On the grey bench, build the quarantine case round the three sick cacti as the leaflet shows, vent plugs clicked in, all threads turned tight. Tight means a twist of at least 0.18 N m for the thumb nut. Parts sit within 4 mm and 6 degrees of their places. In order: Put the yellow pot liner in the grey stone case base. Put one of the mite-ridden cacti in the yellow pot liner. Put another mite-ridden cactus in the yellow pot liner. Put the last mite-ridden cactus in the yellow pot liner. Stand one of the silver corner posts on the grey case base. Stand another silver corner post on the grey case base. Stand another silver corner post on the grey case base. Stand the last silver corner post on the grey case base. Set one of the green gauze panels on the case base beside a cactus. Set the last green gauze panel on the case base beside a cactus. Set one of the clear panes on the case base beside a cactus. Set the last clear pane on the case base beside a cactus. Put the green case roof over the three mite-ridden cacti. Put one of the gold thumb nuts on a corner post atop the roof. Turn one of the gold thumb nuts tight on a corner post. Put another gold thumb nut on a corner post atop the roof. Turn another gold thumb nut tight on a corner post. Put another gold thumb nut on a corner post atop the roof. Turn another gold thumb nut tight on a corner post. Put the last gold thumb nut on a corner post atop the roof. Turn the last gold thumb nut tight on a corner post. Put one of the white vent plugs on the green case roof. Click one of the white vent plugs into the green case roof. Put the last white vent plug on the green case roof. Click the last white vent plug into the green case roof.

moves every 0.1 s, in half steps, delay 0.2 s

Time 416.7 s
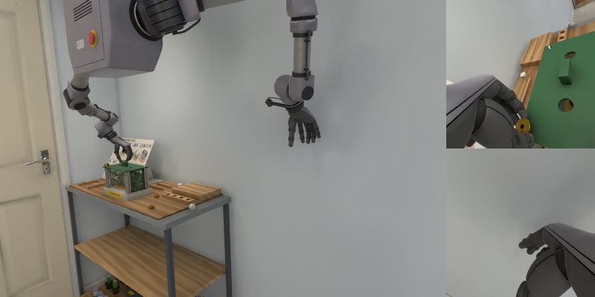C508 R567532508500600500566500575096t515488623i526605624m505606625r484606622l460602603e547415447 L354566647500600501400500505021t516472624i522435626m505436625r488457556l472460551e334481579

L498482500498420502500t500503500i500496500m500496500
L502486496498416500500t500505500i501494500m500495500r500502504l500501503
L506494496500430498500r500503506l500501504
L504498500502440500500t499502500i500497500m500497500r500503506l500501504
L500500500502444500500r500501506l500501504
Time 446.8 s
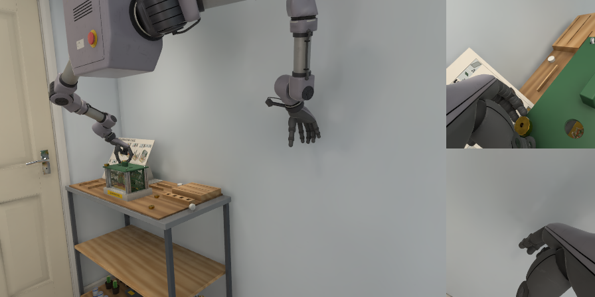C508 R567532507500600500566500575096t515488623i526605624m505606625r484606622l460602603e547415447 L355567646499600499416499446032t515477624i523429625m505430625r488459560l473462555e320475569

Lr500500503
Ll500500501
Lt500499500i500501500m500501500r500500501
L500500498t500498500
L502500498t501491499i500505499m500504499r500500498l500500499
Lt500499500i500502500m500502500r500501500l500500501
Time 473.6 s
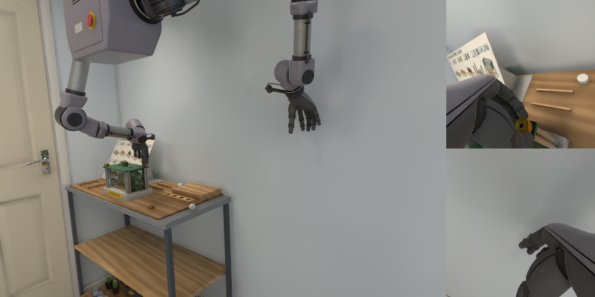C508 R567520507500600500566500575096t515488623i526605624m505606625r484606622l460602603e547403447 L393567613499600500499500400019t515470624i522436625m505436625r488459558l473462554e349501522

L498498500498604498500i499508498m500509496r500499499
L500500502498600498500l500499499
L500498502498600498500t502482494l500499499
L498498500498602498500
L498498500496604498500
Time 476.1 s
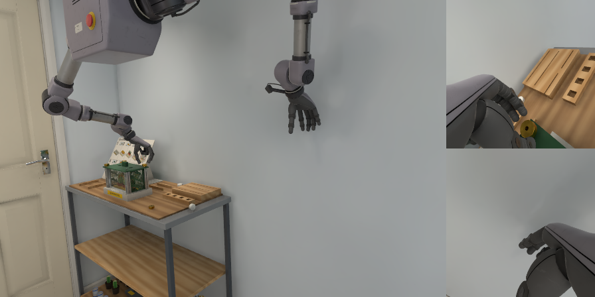C508 R567520507500600500566500575096t515488623i526605624m505606625r484606622l460602603e547403447 L393563613499600499413499450033t515477624i523429625m505429625r489460566l473462559e327486542

L504500502502390500500
L502500504502390502500
L502500502502388502500
L502500502502388502500
L500500502500388502500
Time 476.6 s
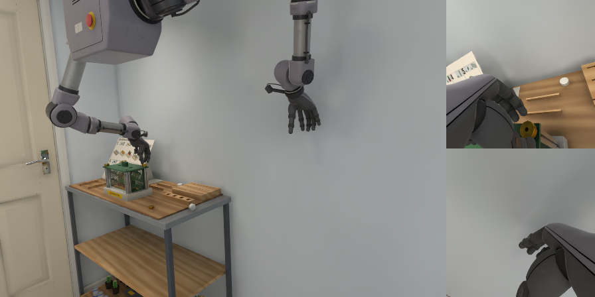C508 R567520507500600500566500575096t515488623i526605624m505606625r484606622l460602603e547403447 L393563613501600499492499400033t515477624i523429625m505429625r489460566l473463559e345499523

L500500502500390502500
L500508502500390502500
L502514500500394502500t500499500i500501500m500501500
L500518500500414504500t500495500i500505500m500505500
L500516500498444504500
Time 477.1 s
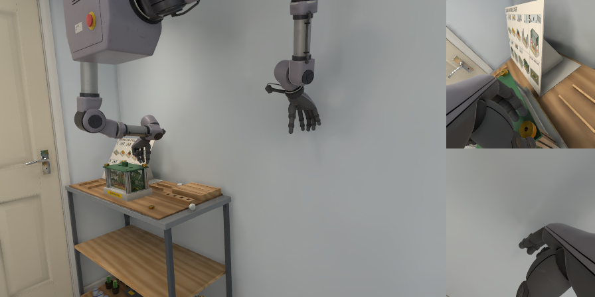C508 R567520507500600500566500575096t515488623i526605624m505606625r484606622l460602603e547403447 L393564614502600500579499439033t515477624i523429625m505429625r489460566l473463559e370505528

L500512498498470502500t500495500i500505500m500505500
Lt500496500i500505500m500505500
Lt500491498i500505499m500504499r500500499
L500500500t502479493i499510497m500510496r500500497l500500498
L500500500500506500500t502473489i499513495m500512494
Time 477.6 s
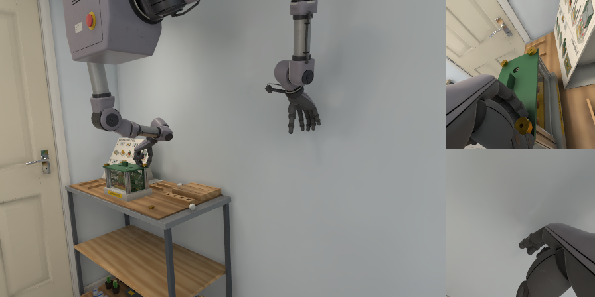C508 R567520507500600500566500575096t515488623i526605624m505606625r484606622l460602603e547403447 L393567614500600500598500481023t515472625i522434626m505434626r489460566l473463559e380505538

L500500500500542500500t502477491i499512496m500511495r500500497l500500497
L500498500500584500500t502477492i499513496m500512495r500500497
L498498498500608500500t501481494i499511497m500512496l500500498
L500498500500616498500t502479492i499512496m500512495r500500497l500500498
L500498500500616498500t501479493i499511497m500511496r500499497l500500498
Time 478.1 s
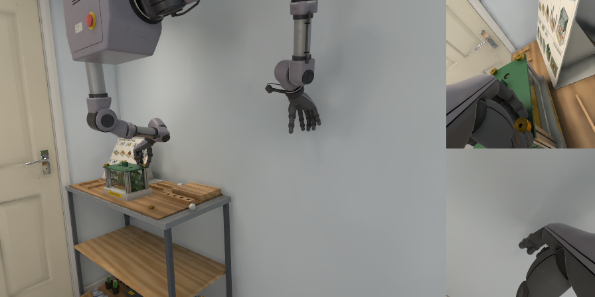C508 R567520507500600500566500575096t515488623i526605624m505606625r484606622l460602603e547403447 L393567614500600500588500453019t516469624i522436625m505435625r489460562l473463556e375506532

L500498498502616498500t501481494i499510497m500510496l500499498
L500498498502614498500t501482494i499509497r500499498l500499498
L498498500500612498500t501483495m500509497r500499498l500499498
L498498500500610498500i499508498l500499498
L498498500500608498500t501483495r500499499
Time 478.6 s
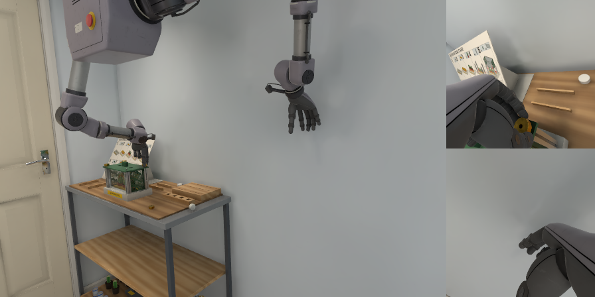C508 R567520507500600500566500575096t515488623i526605624m505606625r484606622l460602603e547403447 L393567613500600499502499400019t515470624i522436625m505436625r488459558l473462553e350501522

L498498500500604498500t501483495m500508497r500499499l500499499
L498500502500602498500t501484495l500499499
L498500502500602498500t501485495i499507498m500507497
L498500502498600500500t501485496
L500498502498602500500t501486496
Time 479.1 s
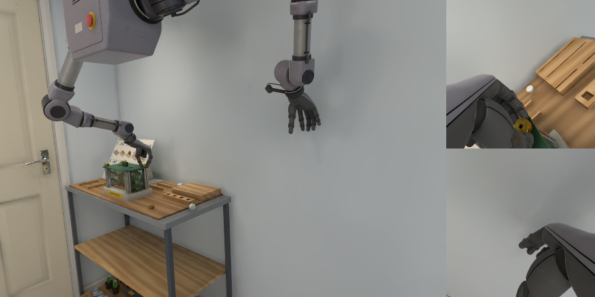C508 R567520507500600500566500575096t515488623i526605624m505606625r484606622l460602603e547403447 L393567613499600500420499441019t515470624i522436625m505436625r488457556l472460551e331490537

L500498502498608498500t501484495
L500498502498612498500
L500498502498616498500
L500498502496616500500t500488496i500506498m500505498
L502500502498616502500t500496499i500502499m500502499
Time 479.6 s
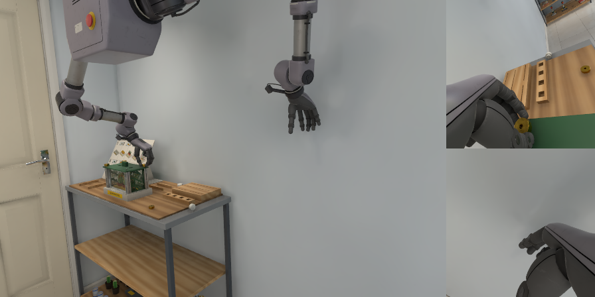C508 R567520507500600500566500575096t515488623i526605624m505606625r484606622l460602603e547403447 L392567613499600501405499531019t516470624i522436625m505436625r488457556l472460551e336487557

L502498502498602502500t500501500i500499500m500499500
L502492502496552502500
L502486500498494502500t500501500i500499500m500499500
L498482500500436502500i500499500m500499500
L498480498500398500500t500503500i500497500m500497500
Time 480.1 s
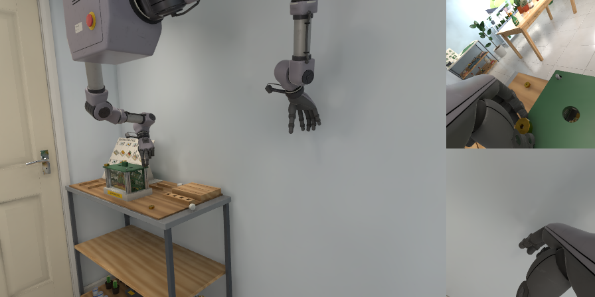C508 R568520507500600500566500575096t515488623i526605624m505606625r484606622l460602603e547403447 L393567614500600500461500592023t516472624i522434625m505435625r488457556l472460551e361493567

L498486498500384500500t499505500i500495500m500495500r500501503l500501503
L500496496500382498500t499504500r500501505l500501504
L502500498500384498500r500501505l500501505
L502500498500384498500r500501506l500501505
L502498500502390498500r500501505l500501504
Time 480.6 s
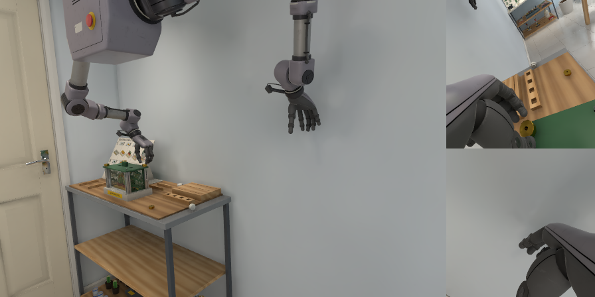C508 R567520507500600500566500575096t515488623i526605624m505606625r484606622l460602603e547403447 L393563613498600500406498534031t516476624i523430625m505430625r488458558l473461553e335486559

L504500498504396498500r500501504l500501503
L504500500504398498500
L504500500502394498500
L502500500502392500500r500500501l500500501
L502500502502388502500
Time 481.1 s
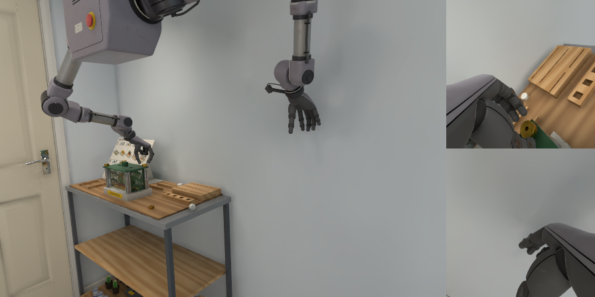C508 R567520507500600500566500575096t515488623i526605624m505606625r484606622l460602603e547403447 L393563613500600499420499440033t515477624i523429625m505429625r489460565l473462559e328488538

L502500502502382502500
L502500502504378502500
L502500502502378502500
L502500502502380502500
L500502504500380504500
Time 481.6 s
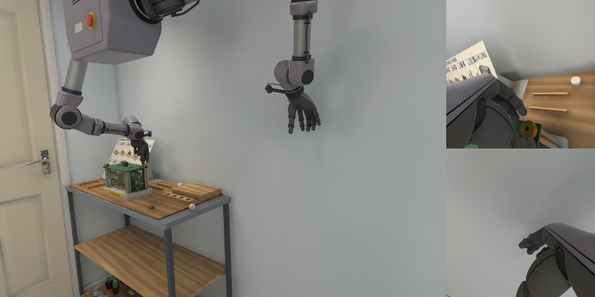C508 R567520507500600500566500575096t515488623i526605624m505606625r484606622l460602603e547403447 L393563613501600499511499401033t515477624i523429625m505429625r489460566l473462560e350501522

L502510500500380504500
L502514502500392504500t500498500i500503500m500502500
L500518500500420502500t500494500i499506500m500506500
L500514500498454502500t500495500i500505500m500509500
L498508498498480502500t500496500i500505500m500504500
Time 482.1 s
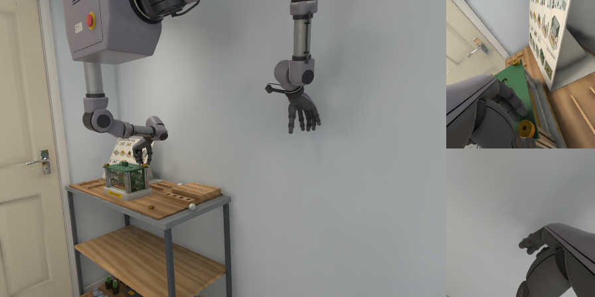C508 R567520507500600500566500575096t515488623i526605624m505606625r484606622l460602603e547403447 L393565614501600501592499460032t515477624i523430625m505430625r489460566l473462560e376505533

Lt500496500i500505500m500499500
Lt501492498i500504499m500504498r500500499l500500499
Lt502480493i499509497m500510496r500500497l500500497
L500502500500518500500
L500500500500560500500t502479492i499511496m500511496r500500497
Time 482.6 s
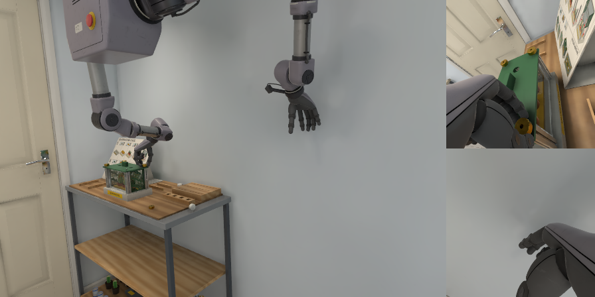C508 R567520507500600500566500575096t515488623i526605624m505606625r484606622l460602603e547403447 L393567614500600500598500481022t515472624i522435626m505434625r489460566l473462560e380505538

L500498500500598500500t502480493r500500497l500500498
L500498498500612500500t502478492i499512496l500500498
L500498500500616498500t502475491i499513496m500512495r500500497l500500498
L500498500500618498500t502472489i499515495m500514494r500500497l500500498
L500498500502618498500t503470488l500499498
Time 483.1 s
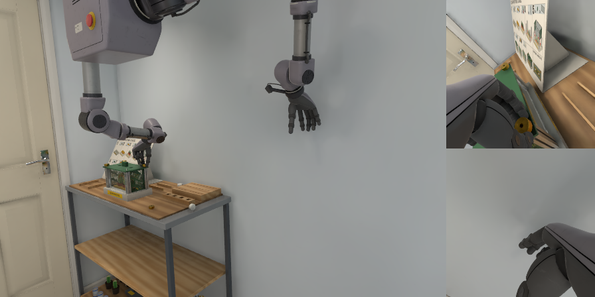C508 R567520507500600500566500575096t515488623i526605624m505606625r484606622l460602603e547403447 L393567614500600499571500429019t516470624i522436625m505436625r489460561l473462556e369505527

L500498498502616498500r500499497l500499498
L500498498500614498500t503471488l500499498
L500498500500606498500
L500498500500604498500t503473489i499514495r500499499l500499498
L498498502500602498500
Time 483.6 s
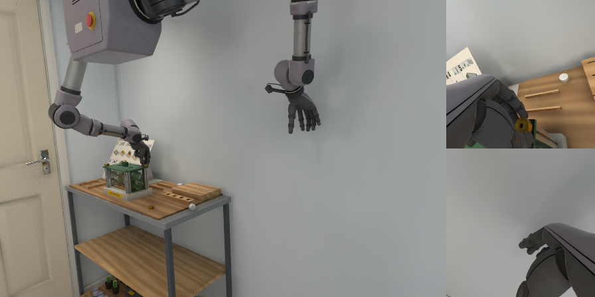C508 R567520507500600500566500575096t515488623i526605624m505606625r484606622l460602603e547403447 L393567613499600499473499404018t515469624i522436625m505436625r488459557l473461553e343498524

L498500502498600498500t502475490m500513495r500498499l500499499
L498500500498600498500
L500498500498600498500i499513496m500512495
L500498500496602500500
L500498502496608500500
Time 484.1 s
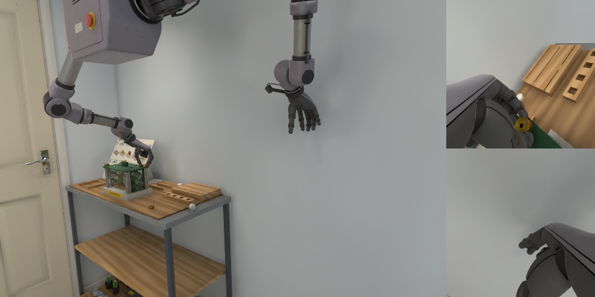C508 R567520507500600500566500575096t515488623i526605624m505606625r484606622l460602603e547403447 L393567613499600501407499464018t516469624i522436625m505437625r488457556l472460551e329487544

L500498502496614498500
L500498500496614498500
L502498502498616500500t500488496i499507498m500506498
L502500502498618502500t499500500i500501500m500501500
L502500500498586502500t499501500i500500499m500499500
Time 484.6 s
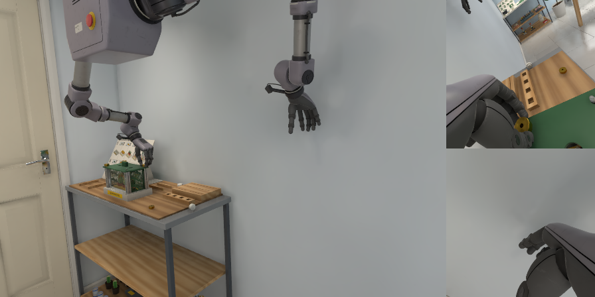C508 R567520507500600500566500575096t515488623i526605624m505606625r484606622l460602603e547403447 L392567613500600501418500558018t516469624i522436625m505437625r488457556l472460551e344489562

L498500498496530502500i500501500m500498500
L494500498498478504500t499500500i500500499m500497500
L498500498500444502500i500499500m500498500
L500500498500428500500t500504500i500496500m500495500
L498500498498424500500t500506500i500495500m500494500r500502504l500501504
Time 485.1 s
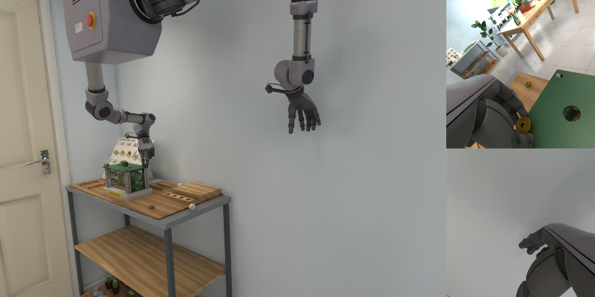C508 R567520507500600500566500575096t515488623i526605624m505606625r484606622l460602603e547403447 L393567614500600500456500590023t516472624i522433625m505435625r488457556l472460551e360493567

L500500498498432500500t500505500i500497500m500496500r500502505
L502500498500446498500t500504500i500498500m500498500r500501505l501502505
L502500500500464498500r500501505l500501504
L500498500500484498500r500501505l500501504
hold
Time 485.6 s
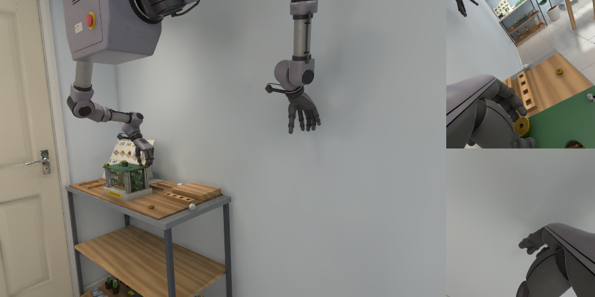C508 R567520507500600500566500575096t515488623i526605624m505606625r484606622l460602603e547403447 L393567613499600500413500549033t515478624i523429625m505429625r488458560l473461555e342489561

Lr500501503l500500502
Lt500499500l500500501
Lt500497500i500502500m500502500
L500500498t500494500
Lt500500501i500501500m500500501
Lt500498500i500503500m500503500
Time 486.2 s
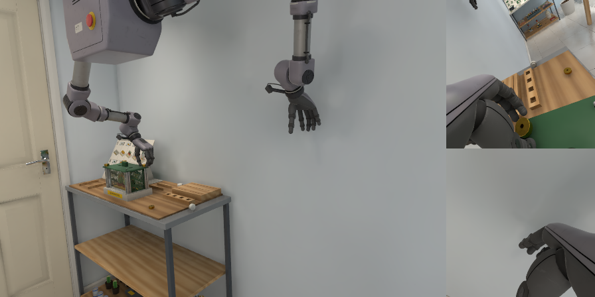C508 R567520507500600500566500575096t515488623i526605624m505606625r484606622l460602603e547403447 L393567613500600500410500543034t515478624i523429625m505429625r489460566l473462559e340488560

Lt500496500i499506500m500506500
Li499509500m500505500
Lt500496500i500505500m500505500
Lt500499500i500501500m500501500
Lt501486496i500506498m500506497r500500499l500500499
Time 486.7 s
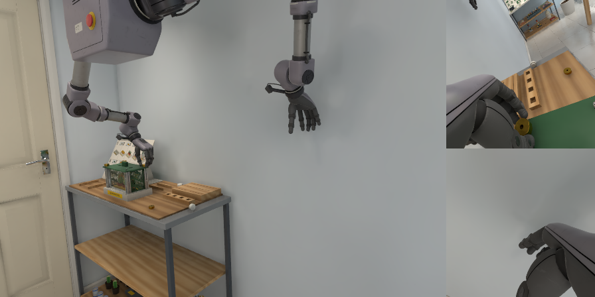C508 R567520507500600500566500575096t515488623i526605624m505606625r484606622l460602603e547403447 L393567613500600500410500543023t515473624i522435625m505435625r489460566l473462559e340488560

Lt502474491i499512496m500511495r500500497l500500497
L500502500t503467486i499516494m500515493
Lr500500497
L502500500500510500500t503469487i499516494m500516493r500500497l500500498
L502498502500530500500l500500498
L502498502500546500500r500500497l500500498
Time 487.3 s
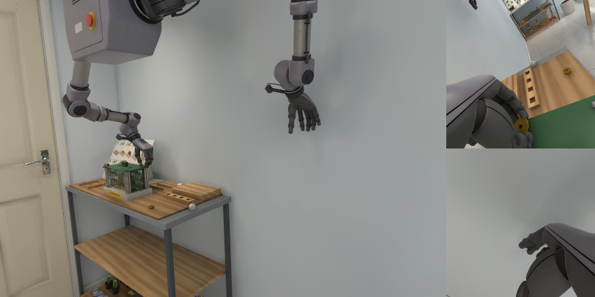C508 R567520507500600500566500575096t515488623i526605624m505606625r484606622l460602603e547403447 L392567613500600500410500544018t515470624i522437625m505436625r489460563l473462556e340488560

L502500502500550500500r500499497l500499498
L500500500500552500500
L500498500500552500500t499469487r500499497l500499498
L500498500500552502500
L500500500500554502500
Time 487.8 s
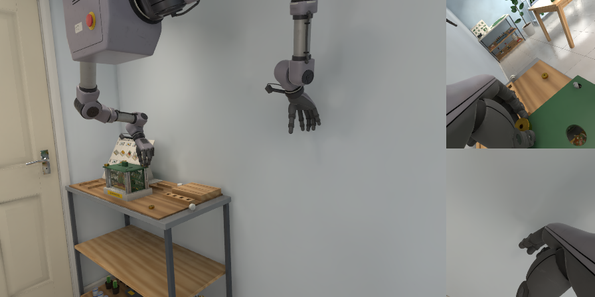C508 R567520507500600500566500575096t515488623i526605624m505606625r484606622l460602603e547403447 L392567613501600500434500576017t519470624i522437625m505438624r488459558l473461553e350491564

L498500500498542502500t497470487i499517494m500513494r500499499l500499499
hold
Lt496471488m500512495r500498499l500499499
L498500500500502500500
hold
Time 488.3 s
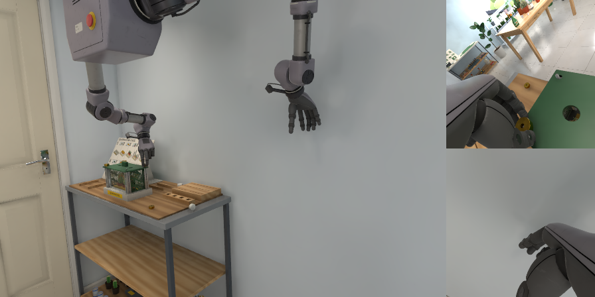C508 R567520507500600500566500575096t515488623i526605624m505606625r484606622l460602603e547403447 L393567613500600500461500592017t519470624i522436625m505439624r488458556l472460552e362493567

Lt495472488i499516494
L498500498
Lt495473489m500512495
hold
hold
Lt498486496i499508498m500506498
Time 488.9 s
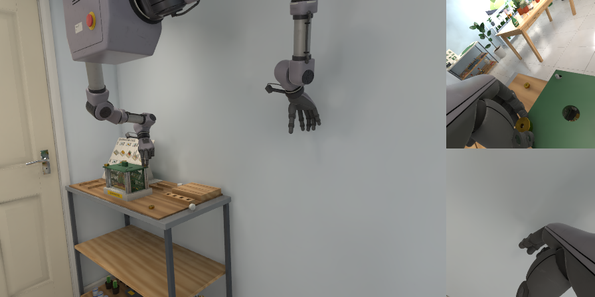C508 R567520507500600500566500575096t515488623i526605624m505606625r484606622l460602603e547403447 L393567613500600500462500592018t517470624i522436625m505438625r488457555l472460551e362493567

Lt501500500i500501500m500501500
Lt501500500i500499500m500499500
Lt500500499
Lt499500500i500499500m500499500
Li500499500m500499500
Lt500504500i500495500m500495500
Lt499506500i501494500m500492500r500502505l500501504
Lt498507500r500501505
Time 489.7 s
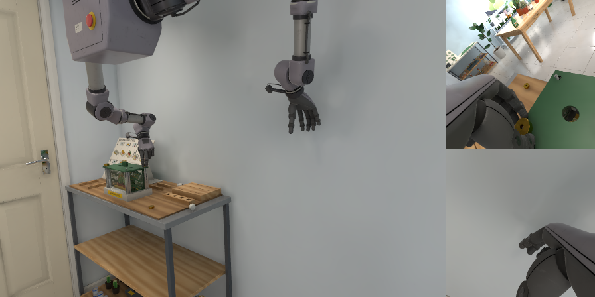C508 R567520507500600500566500575096t515488623i526605624m505606625r484606622l460602603e547403447 L392567613500600500462500593023t517473624i522434625m505435625r488457555l472460551e362493567

Lt499503500i500498500m500497500r500501505l500501504
Lt499500500r500501505l500501504
Lr500501505l500501504
L506486500t500501500i500498500m500498500r500501504
L514464496m500498500l500501502
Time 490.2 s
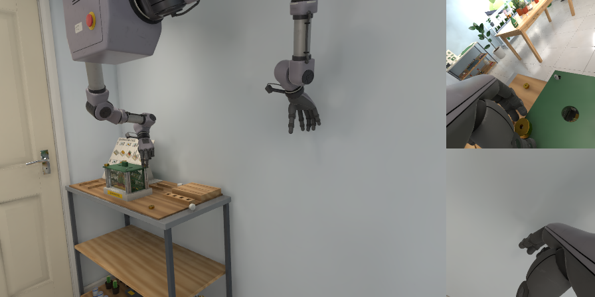C508 R567520507500600500566500575096t515488623i526605624m505606625r484606622l460602603e547403447 L392567613500600500462500593035t515478624i523429625m505428625r489459562l473462557e362493567

L536460488500496500500t500502500r500501501
L566482474500494500500
L580510455500492500500
L572528436500490500500
L553542422500490500500
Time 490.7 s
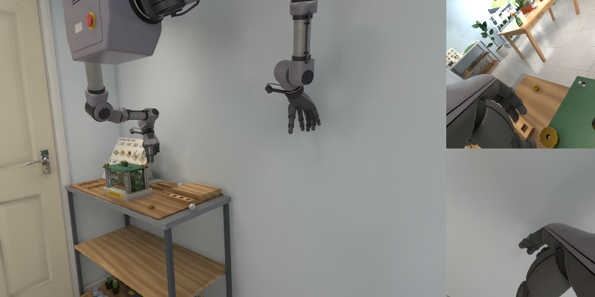C508 R567520507500600500566500575096t515488623i526605624m505606625r484606622l460602603e547403447 L402561609500600500460500592038t515480624i523427625m505427625r489460566l473463559e362494564

L537550418500492500500
L525556412500492500500
L513558414500492500500
L503560414500492500500
L499560416500492498500
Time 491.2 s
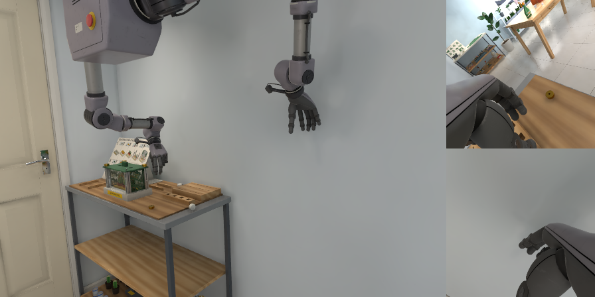C508 R567520507500600500566500575096t515488623i526605624m505606625r484606622l460602603e547403447 L414574588499600500452500588038t515480624i523427625m505426625r489460566l473463559e368502548

L493560418500492498500
L489560420500492500500
L490552430500494500500
L492542442500494500500
L494526464
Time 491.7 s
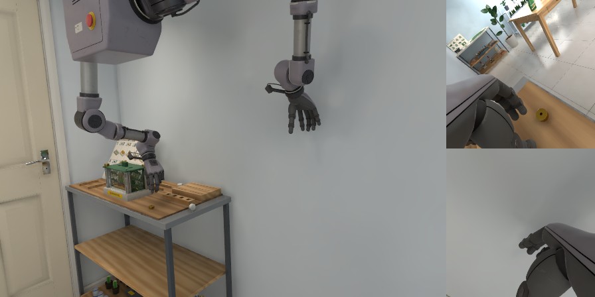C508 R567520507500600500566500575096t515488623i526605624m505606625r484606622l460602603e547403447 L412590566500600500446500584038t515480624i523427625m505426625r489460566l473463559e367505530

L496512484
hold
hold
hold
L506516494
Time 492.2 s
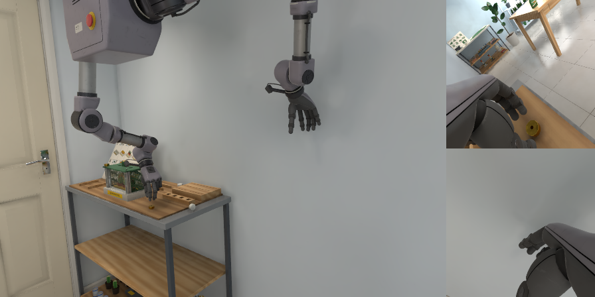C508 R567520507500600500566500575096t515488623i526605624m505606625r484606622l460602603e547403447 L411595560500600500444500583038t515480624i523427625m505426625r489460566l473463559e366505524

L510532488
L510536486
L504532492
L502528498
L502526500
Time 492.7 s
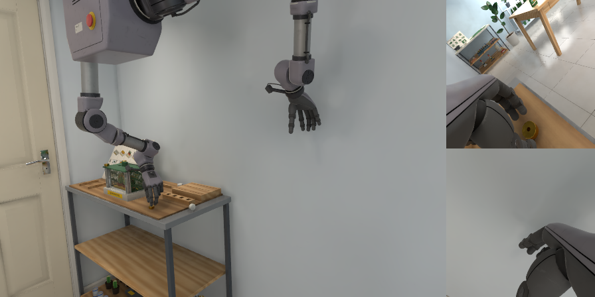C508 R567520507500600500566500575096t515488623i526605624m505606625r484606622l460602603e547403447 L413601558500600500444500583038t515480624i523427625m505426625r489460566l473463559e370505524

L500516498
hold
hold
Lt500498500i500502500m500502500
Lt500495500i499506500m500505500
